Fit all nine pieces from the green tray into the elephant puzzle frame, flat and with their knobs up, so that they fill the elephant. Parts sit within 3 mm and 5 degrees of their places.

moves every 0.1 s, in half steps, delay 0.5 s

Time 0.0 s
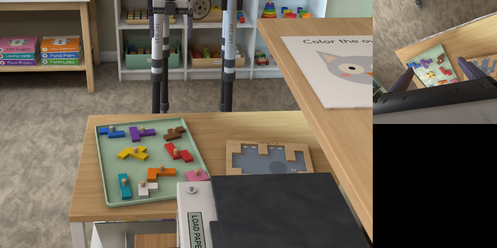C530 R489646651500600501600500496110e436611721

hold
B504499500
B514495500
B528490500
B541485500
B551481501
B557478501
B559478501
B557479500
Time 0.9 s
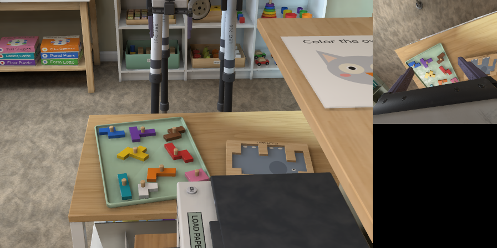C530 R488645647500600500600500496110e434611716

B552481500
B543484500
B531489501
B517494501
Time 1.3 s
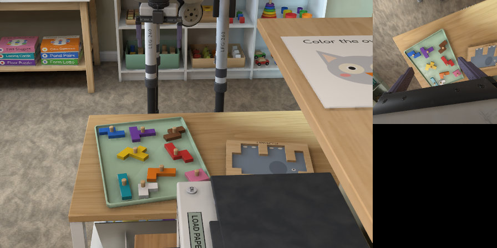C530 R478646624500600501600500497110e424611694

hold
hold
hold
hold
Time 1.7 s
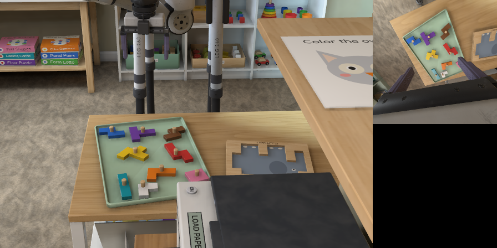C530 R471646605501600501600499497110e417611675

hold
hold
hold
R502502501500502500460
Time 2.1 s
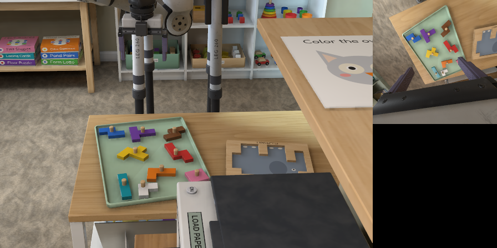C530 R471645604500600501600500497110e417611674

R505506503500504500460
R511518510500508500460
R518534516500514500460
R528554522500524500460
R536572528500530500460
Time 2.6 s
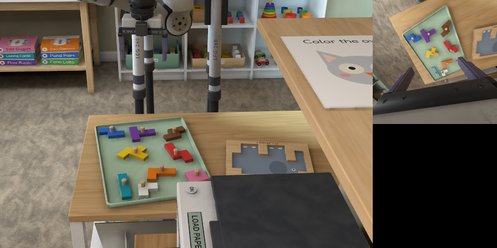C530 R471646604500600501600500496110e417611674

R541592533500534500463e485536496
R543604535500534498500e483550488
R543612535500536498500e488544486
R543614535500536498500
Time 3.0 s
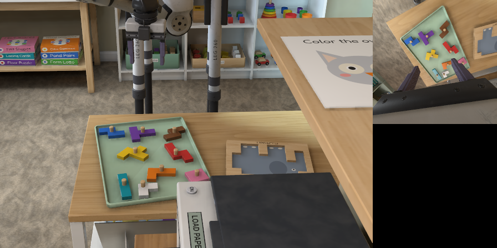C530 R474653607500600501599500486064e416612675

R543612533500534500500
R541608531500532500500
R533596527500526498500
R526582521500520498500
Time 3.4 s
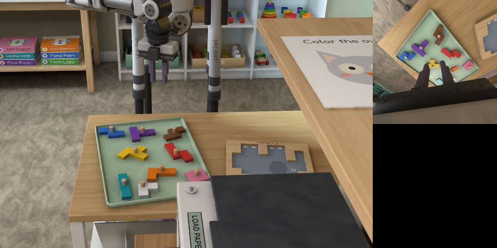C530 R483674614500600501592500461027e413620673

R515560513500512498500
R508542506500506500500
R503524503
R500512500
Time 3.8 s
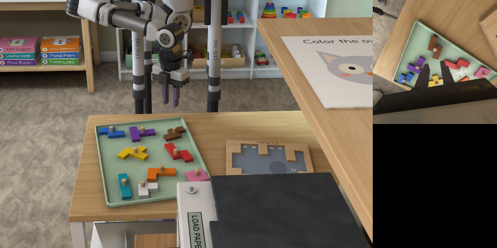C530 R491696620500600501581501442027e414626668

hold
hold
hold
hold
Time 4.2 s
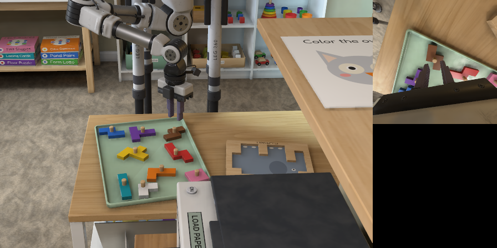C530 R493706622500600500577501437027e414630665

hold
R500504500
R498510499
R498522499498500499500
R496534499
R498542500
R500540498
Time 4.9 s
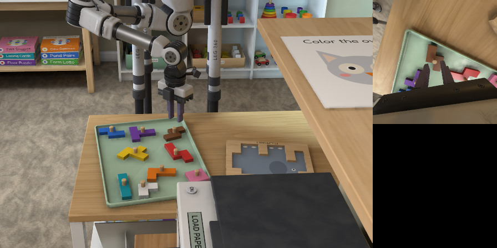C530 R493707622500600500577500437027e414630665

R500528498
R500516500
hold
hold
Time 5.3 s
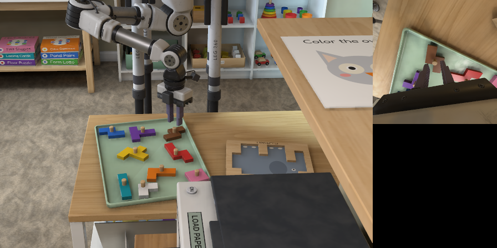C530 R492712622500600499577499437027e414633665

hold
R500500500500500500473
hold
hold
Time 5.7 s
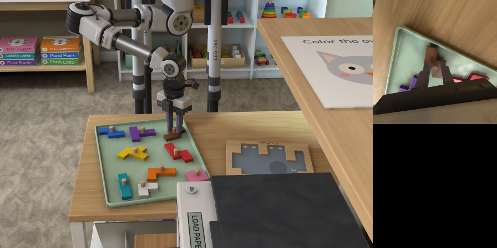C530 R492718622500600499577500437027e414635664

hold
hold
hold
hold
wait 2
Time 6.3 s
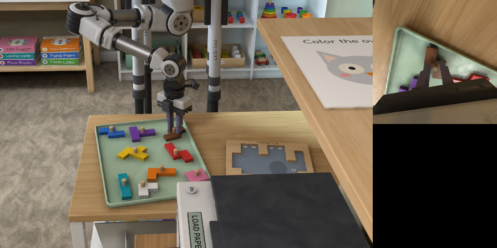C530 R492718622500600499578499437013e414635664

hold
R500494500
R500484500
R498464500
R500444500
R505436495500498500500
R513440487500492502500
R533460467502480501500
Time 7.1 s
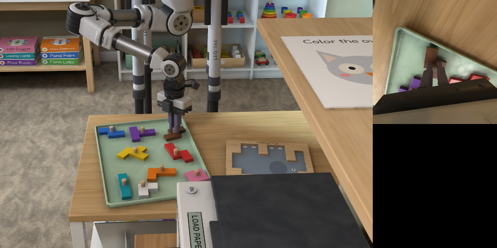C530 R492717622500600499577499437012e414635664

R552480450502470500500
R569494436500460500500
R579498427498454500500
R584500422498452500500
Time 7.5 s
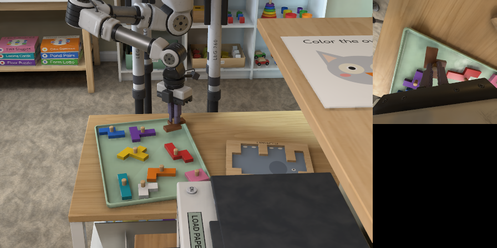C530 R493706621500600499578499438012e415628665

R586500420498452500500
R586500420498452500500
R586500422498450500500
R584502422498450500500
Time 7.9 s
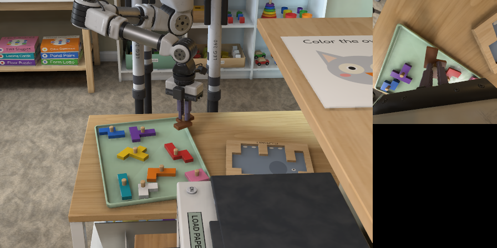C530 R504701610500600500591500458012e426630649

R582502423500452498500
R577502426500456498500
R566502435498462500500
R546508454498472500500
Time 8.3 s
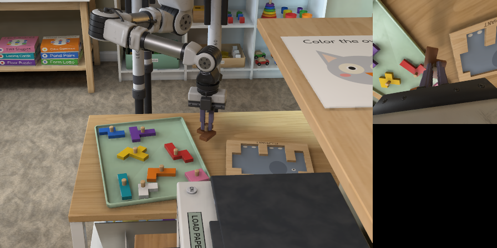C530 R523701594500600500600500491012e444633634

R528514473498484500500
R511522487498492499500
R503526495
R500522500
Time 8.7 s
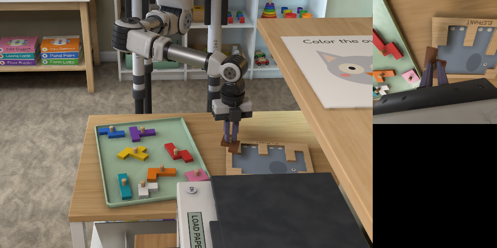C530 R539701579500600501597499525012e462637624

R500512500
R500504500
hold
hold
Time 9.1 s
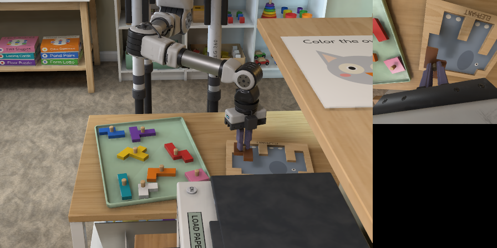C530 R545705574500600500593500536012e467640623

hold
hold
R500502500
R500506500
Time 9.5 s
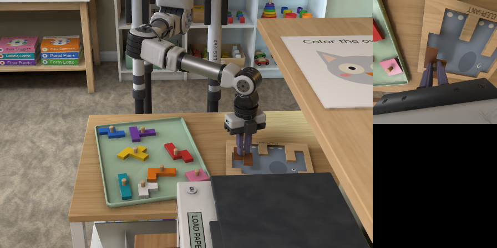C530 R545707574501600500593500535012e467641623

R498508500
R498510500500502500500
R498510500
R500510500
R500510500
R498510500
R498510500
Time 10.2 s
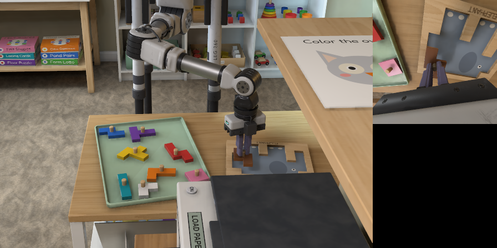C530 R544708574501600500594500535012e467642623

R500510500
R500510502
R500510502
R500510500
